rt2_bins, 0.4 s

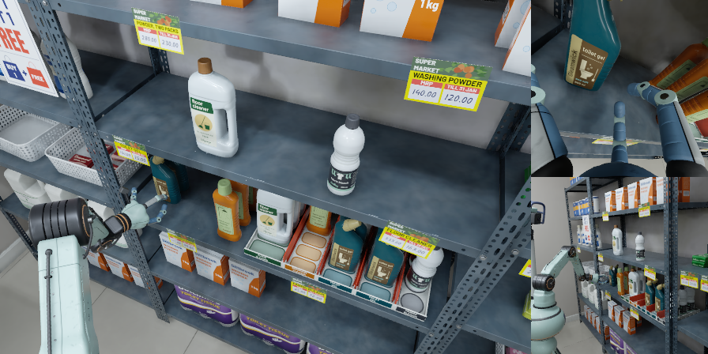R 626 319 106, 95 -16 -27, -17 -99 0, 88, tips 0 -114 126, 18 11 147, -18 10 147. Base. Camera -39 -378 1071, 66 30 -69, 41 -91 0

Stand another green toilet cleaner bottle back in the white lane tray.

0 165 136 129 129 126 128 97 128 128 128 128 128 128 128 128 128 128 128 128
